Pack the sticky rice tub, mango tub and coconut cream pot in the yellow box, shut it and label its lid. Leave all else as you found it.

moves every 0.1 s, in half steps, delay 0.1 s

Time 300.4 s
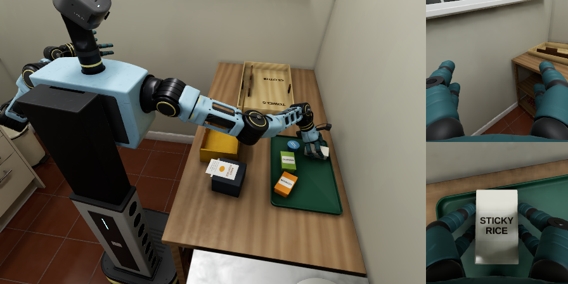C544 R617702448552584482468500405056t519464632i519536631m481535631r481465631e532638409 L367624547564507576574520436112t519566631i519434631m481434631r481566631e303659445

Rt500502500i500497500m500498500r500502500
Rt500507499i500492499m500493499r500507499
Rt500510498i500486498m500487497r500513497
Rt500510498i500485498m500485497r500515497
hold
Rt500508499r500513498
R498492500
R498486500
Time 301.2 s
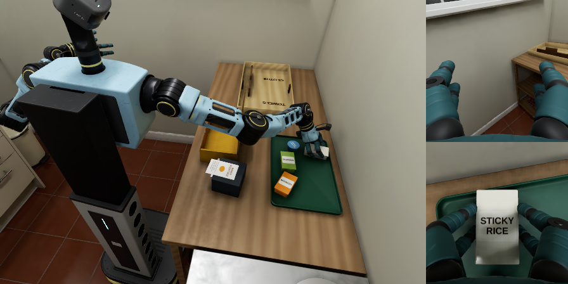C544 R617702448552584482468500405053t519466631i519535631m481533631r481468631e532638410 L367624547564507576574520436112t519566631i519434631m481434631r481566631e303659445

R498468498500498500500
R496448496
R493430487500496500500
R484420478502496500500e511432445
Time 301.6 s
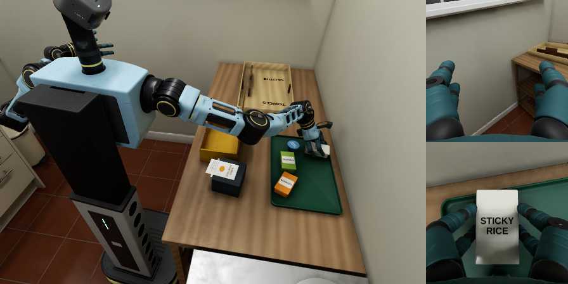C544 R617698448552584483468500405053t519466631i519535631m481533631r481467631e533636408 L368624547564507576574520436112t519566631i519434631m481434631r481566631e303659445

R474418475502492500500e504450436
R461422468500490502500e485496428
R454426453500490502500e467536422
R457438442498492500500
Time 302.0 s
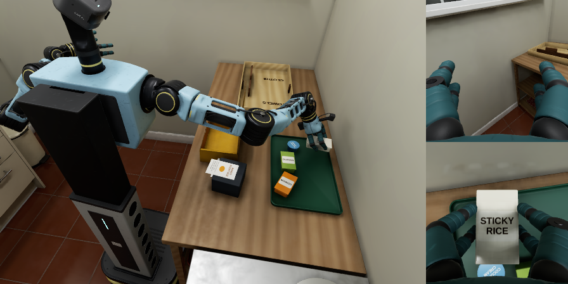C544 R614686445552584486472501404053t519466631i519535631m481533631r481467631e533629397 L368624547564507576574520436112t519566631i519434631m481434631r481566631e303659445

R466454440498496498500
R476476457498498498500
hold
R495496491
